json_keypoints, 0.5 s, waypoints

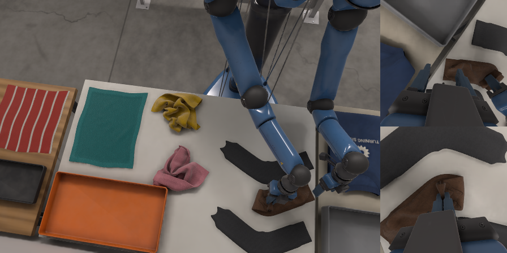R 696 85 871, 34 -18 -92, -7 -98 17, 7. L 633 279 916, 31 -4 -95, 41 -90 17, 64. Base. Camera 810 -212 2039, -31 -6 -95, -14 99 -1
{"right": {"points": [655.4, 106.5, 981.6, 697.2, 98.3, 868.6, 695.4, 71.8, 873.1]}, "left": {"points": [596.4, 283.7, 1030.3, 650.4, 241.7, 923.2, 616.2, 316.8, 909.2]}, "base": [0.0, 0.0, 0.000]}

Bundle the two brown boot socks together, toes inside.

{"right": {"points": [652.3, 137.4, 983.9, 698.2, 150.2, 868.6, 693.8, 83.3, 879.4]}, "left": {"points": [596.4, 284.1, 1030.2, 650.3, 242.1, 923.1, 616.2, 317.1, 909.1]}}
